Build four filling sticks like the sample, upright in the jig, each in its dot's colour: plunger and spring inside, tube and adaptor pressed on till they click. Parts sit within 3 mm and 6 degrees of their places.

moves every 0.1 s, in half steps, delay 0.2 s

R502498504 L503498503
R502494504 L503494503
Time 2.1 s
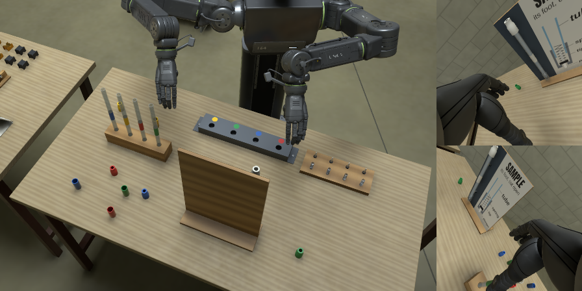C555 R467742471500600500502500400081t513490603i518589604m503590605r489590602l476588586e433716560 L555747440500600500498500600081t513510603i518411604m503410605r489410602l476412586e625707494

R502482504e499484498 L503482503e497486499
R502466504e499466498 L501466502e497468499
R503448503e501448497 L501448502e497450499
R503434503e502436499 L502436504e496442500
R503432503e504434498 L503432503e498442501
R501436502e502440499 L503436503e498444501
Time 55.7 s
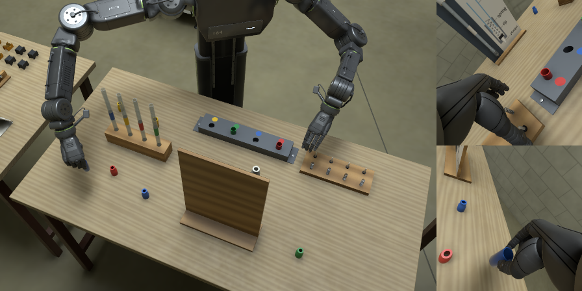C555 R391787436501600503536503407008t513524604i513553605m505537556r492533551l482534546e390712523 L585795466500600500562500579081t513510603i518411604m503410605r489410602l476412586e627758553

R592380518505466497500
R592380518505466497500
R595382519507466496500m500501499r500501499l500501499
R597384519507466496500
R595390519507468496500
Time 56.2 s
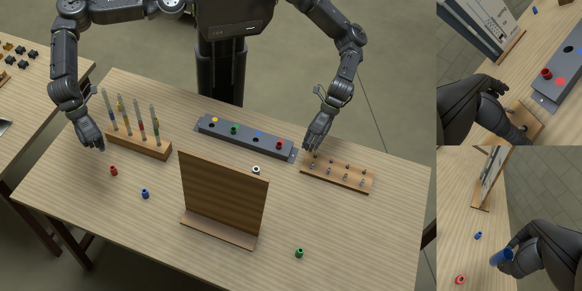C555 R409763439501600508557506418008t513524604i513552605m505537554r492534548l482534544e389707527 L585794466500600500562500579081t513510603i518411604m503410605r489410602l476412586e627758553

R584408516505472497500
R567428513504478499500r500501499
R554444512504482499500
R550450511503484497500e511504467 Le500500500
R549454509503486497500e511490469 Le500500500
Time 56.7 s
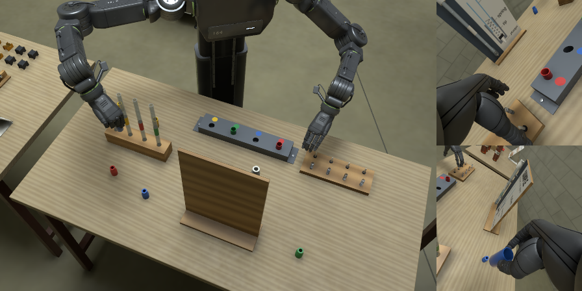C555 R428741442500599512573508432008t513524604i513552605m505538553r492535548l482535543e391709521 L586795466500600500562500579081t513510603i518411604m503410605r489410602l476412586e627758553

R549456509502486498500e510476473 Le500500500
R547458510502486500500e511468477 Le500500500
R545460510502486500500e514462478
R545460510502486500500e512462481
R558456511502484500500e517456474
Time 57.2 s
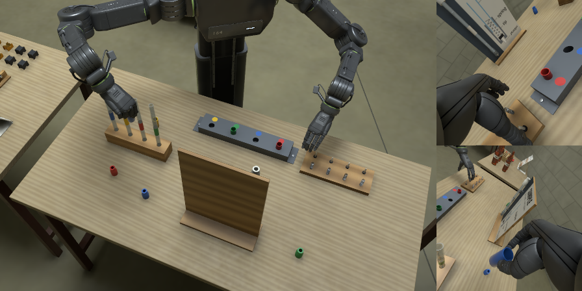C555 R439731444500599514581508442008t513524604i513552605m505538553r492536547l482535543e393708515 L586795466500600500562500579081t513510603i518411604m503410605r489410602l476412586e627758553

R581444514503480497500e524448464
R606438517505474497500e535442449
R627440518505470497500e547438438
R637454518506468499500
R644474518505466497500
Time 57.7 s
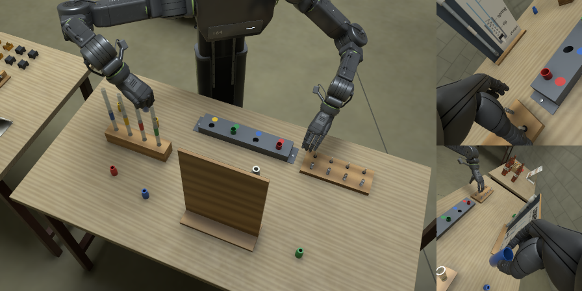C555 R452721446499599516588509453008t513524604i513552605m505538553r492536547l482535543e397698509 L585794466500600500562500579081t513510603i518411604m503410605r489410602l476412586e627758553

R644498518505466497500
R642522521505466495500
R637546524505468497500e569484433
R630564530505468497500e569496435
R621580534507468496500e566506440
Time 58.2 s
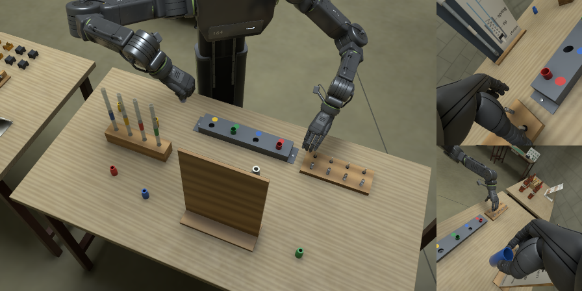C555 R481717449495598519596510475008t513524604i513552605m505538553r492536547l482535543e409689495 L586795466500600500562500579081t513510603i518411604m503410605r489410602l476412586e627758553

R611592538507466494500e565520442
R601602538505466495500
R591610541505468495500
R584616542505468495500
R578620544505468495500
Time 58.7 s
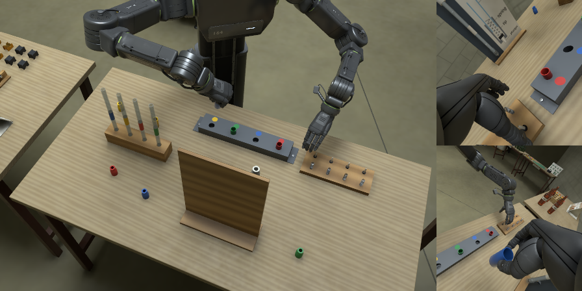C555 R505733455491597522600509499008t513524604i513552605m505538553r492536547l482535543e423690482 L586795466500600500562500579081t513510603i518411604m503410605r489410602l476412586e627758553

R572624545505468495500
R568626546505468495500
R564628545505468495500e574578465
R562630545505466495500e580578471 Le498502498
R560632546505466497500e587578476
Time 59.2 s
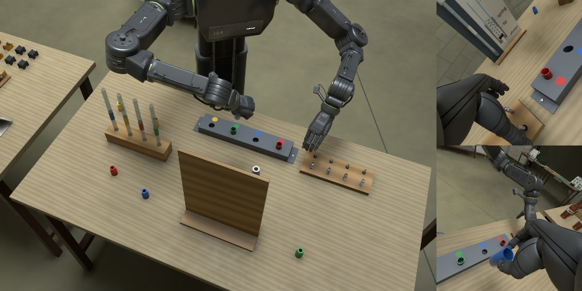C555 R520754463488596524598507520008t513524604i513552605m505538553r492536547l482535543e436701473 L586795466500600500562500579081t513510603i518411604m503410605r489410602l476412586e627758553

R557634544505466497500
R555628541505468497500
R549624536503468495500
R540612532503470495500e578580509
R528594524503474495500
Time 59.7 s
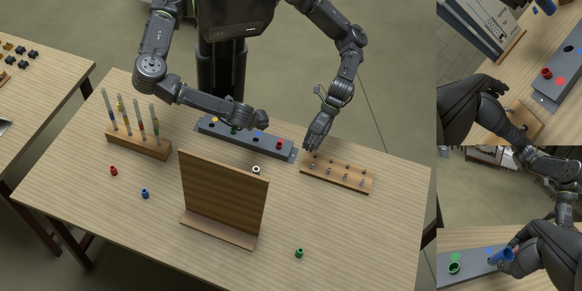C555 R534783472484595525589503545008t513524604i513552605m505538553r492536547l482535543e454718468 L586795466500600500562500579081t513510603i518411604m503410605r489410602l476412586e627759553

R516566517502480498500
R507538511
R501516506
hold
hold
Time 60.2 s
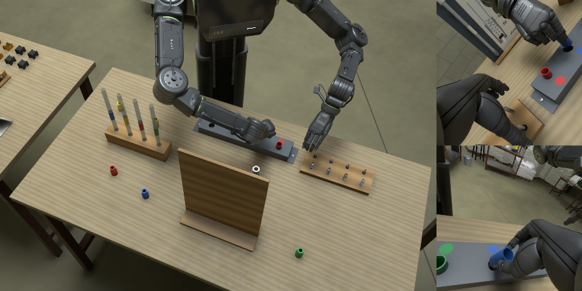C555 R539801476481595525581500559008t513524604i513552605m505538553r492536547l482535543e466731470 L586795466500600500562500579081t513510603i518411604m503410605r489410602l476412586e627758553

hold
hold
Rt500511497
R496498501
R494498499
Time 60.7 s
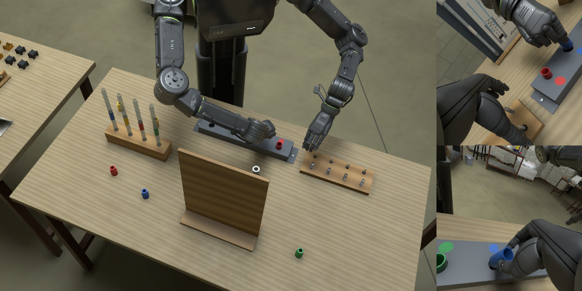C555 R540802476481595524580501560008t513524604i513552605m505538553r492536547l482535543e466731470 L586795466500600500562500579081t513510603i518411604m503410605r489410602l476412586e627758553

hold
hold
hold
hold
R499502504
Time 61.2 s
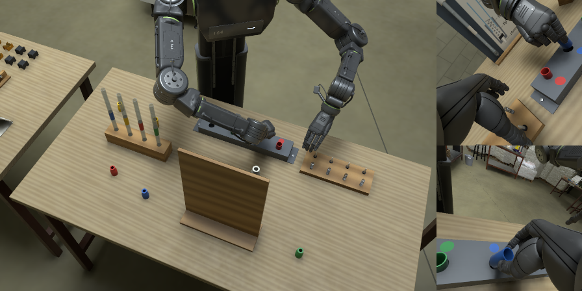C555 R539802476481595524580501560008t512524604i513552605m505538553r492536547l482535543e466731470 L586795466500600500562500579081t513510603i518411604m503410605r489410602l476412586e627758553

R499504504
R499506504
R498508502
R500508502
R500508500
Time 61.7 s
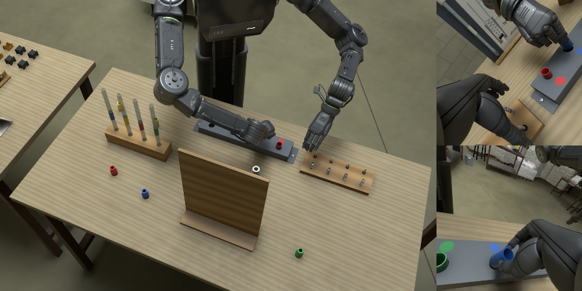C555 R539803476481595524580501560008t512524604i513552605m505538553r492536547l482535543e466731470 L586795466500600500562500579081t513510603i518411604m503410605r489410602l476412586e627758553

R502506498
R502504498
R498504502492500492500
R492502508480500484500
R487502513472500478500
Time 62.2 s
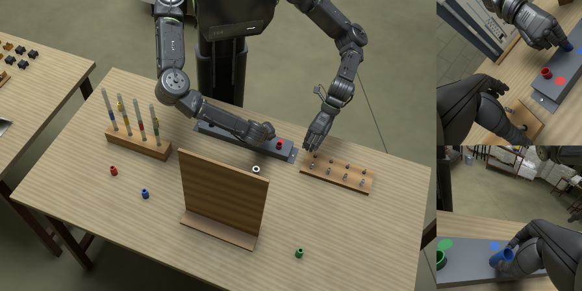C555 R540804476481595524580501560008t512524604i513552605m505538553r492536547l482535543e467733470 L586795466500600500562500579081t513510603i518411604m503410605r489410602l476412586e627758553

R485502516469500474500e446482496
R487504515474500477500
R491508512481500482500
R494510508489500488500
R495512505
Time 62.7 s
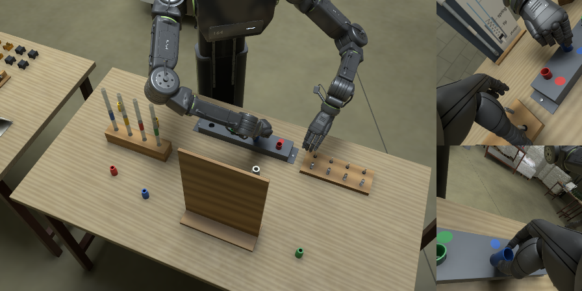C555 R539805477494600508580500560008t512524604i513552605m505538553r492536547l482535543e459730470 L586795466500600500562500579081t513510603i518411604m503410605r489410602l476412586e627758553

R497514503
R498514502
R498514502
R498512502
hold
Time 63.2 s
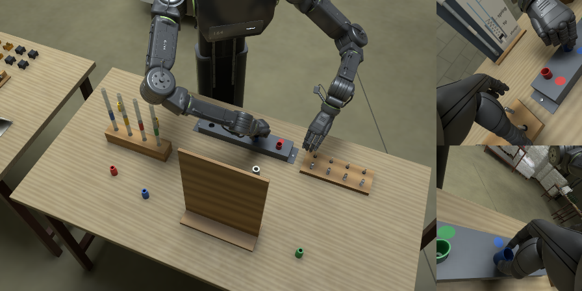C555 R538808478499600503580499560008t512524604i513552605m505538553r492536547l482535543e456731470 L586795466500600500562500579081t513510603i518411604m503410605r489410602l476412586e627758553

R498502500498500500500
hold
hold
R498500502
Rt502509498i502489497
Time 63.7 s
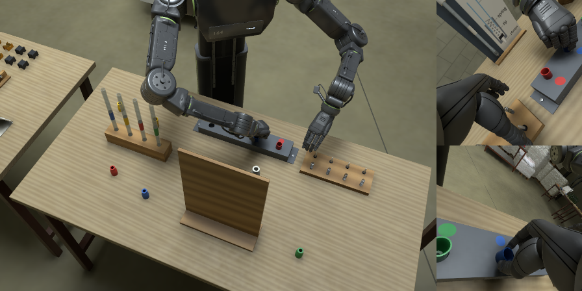C555 R538810478499600503580499560008t512524604i513552605m505538553r492536547l482535543e456732471 L586795466500600500562500579081t513510603i518411604m503410605r489410602l476412586e627758553

Rt501504499i501496499
R498498502t500499500i500501500
hold
Rt500499500i500502500
R498498500t500498500i500502500
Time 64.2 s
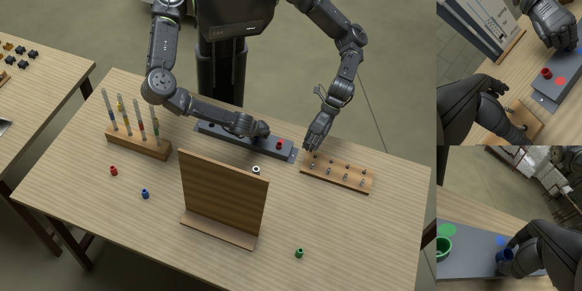C555 R538810478499600502580499560009t512523604i513553606m505538553r492536547l482535543e456732471 L586795466500600500562500579081t513510603i518411604m503410605r489410602l476412586e627758553

Rt500495500i500505500
R498482500t500490500i499511500m500499504r500498502l500499501
R496462501500502500500t500492500m500498506r500498505l500498505
R481444496500514500500i500506500m500499507r500499504l500499504
R459436491498528500500m500500505r500500503e442442497
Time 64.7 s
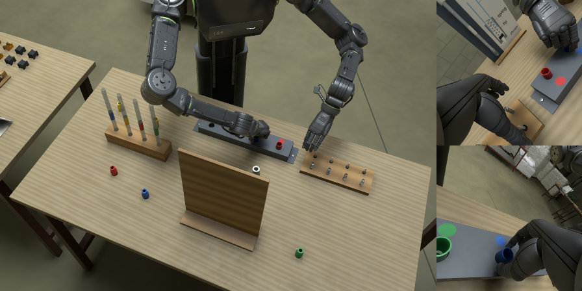C555 R538809478499600503580499560018t512518604i513559606m505537553r492535547l482535543e456732470 L586795466500600500562500579081t513510603i518411604m503410605r489410602l476412586e627758553

R424444483498540500500m500501504r500500502l501499502e409438507
R393458473498544498500l501499502e386442520
R376472469498546498500r500500502l501499502
R375478467498546498500
R393484473498542500500r500500502l500500501
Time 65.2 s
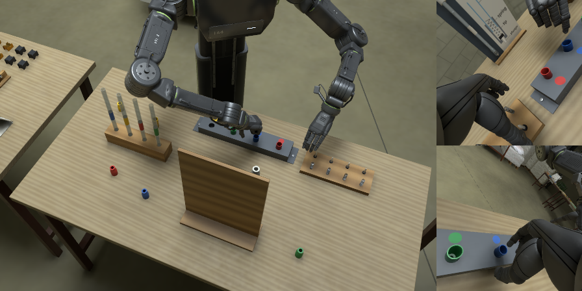C555 R531799476499600501588500547026t512513604i513565606m505537561r492534552l482533548e443721471 L586795466500600500562500579081t513510603i518411604m503410605r489410602l476412586e627758553

R415488478498534500500
R446492488500522500500l500500501
hold
R489498498500504502500
hold
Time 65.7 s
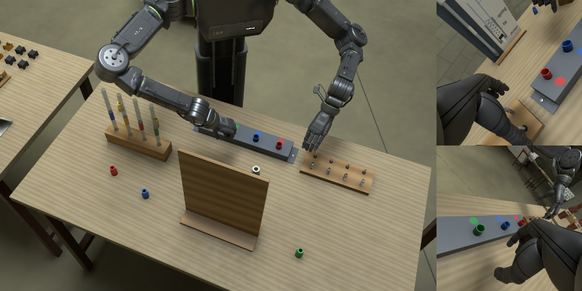C555 R508795469501600499598500518026t512512604i513565606m505537562r492534555l482532549e422716480 L586794466500600500562500579081t513510603i518411604m503410605r489410602l476412586e627758553

hold
hold
B499500497
B493503486
B485507469
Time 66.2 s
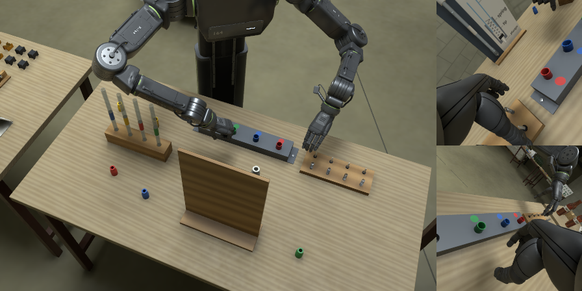C555 R507795469500600500599500516026t512512604i513565606m505537562r492534555l482532550e421715480 L586795466500600500562500579081t513510603i518411604m503410605r489410602l476412586e627758553

B477510452
B472512441
B470514436
B471514437
B474512444
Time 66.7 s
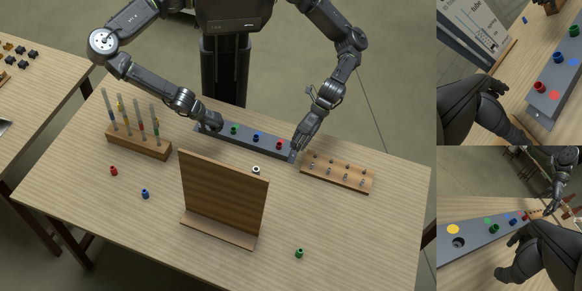C555 R496795479500600500600500504026t512512604i513565606m505537562r492534555l482532550e413715501 L574794467500600500571500570081t513510603i518411604m503410605r489410602l476412586e626758548

B481509458
B489505476
hold
hold
hold
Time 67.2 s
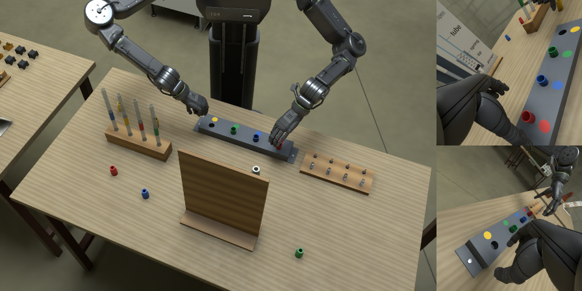C555 R484795496500600500599500486026t512512604i513565606m505537562r492534555l482532550e406716532 L559794470500600500582500557081t513510603i518411604m503410605r489410602l476412586e623758540

hold
hold
R485500506500506500500
R466504508500510500500
R439508510500514500500
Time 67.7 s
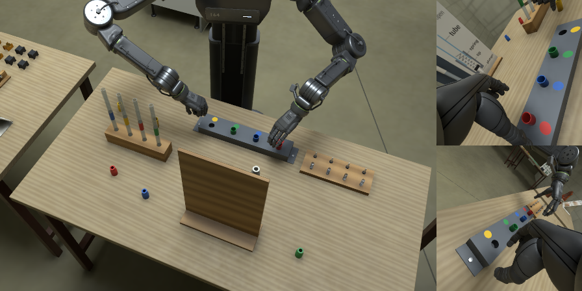C555 R483795496500600500599500486026t512512604i513565606m505537562r492534555l482532550e405715532 L558795470500600500582500557081t513510603i518411604m503410605r489410602l476412586e623758541

R417510513500516500500
R397512518500518500500
R382512520500518500500
R376514521500516500500e457500592
R373518521500516500500
